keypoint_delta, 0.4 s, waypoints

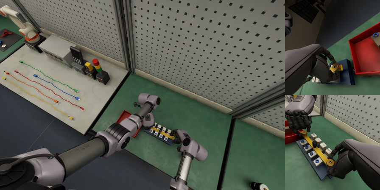R 213 898 120, -32 95 -6, 3 7 100, 17, tips 13 24 124, 22 68 125, 5 44 69, -11 40 60, -27 37 55. L 45 897 206, 25 96 -7, 7 5 100, 17, tips 15 -24 124, 22 -68 125, 5 -43 69, -11 -40 61, -27 -38 56. Base. Camera 1806, 0 90 44, 100 0 0

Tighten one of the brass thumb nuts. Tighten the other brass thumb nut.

R468493507590513497530509484t502500500i500500500m500500505r500500505l500500504 L525497491420506515481509527t500500500i500500500m500500504r500499504l500500503 B500500500
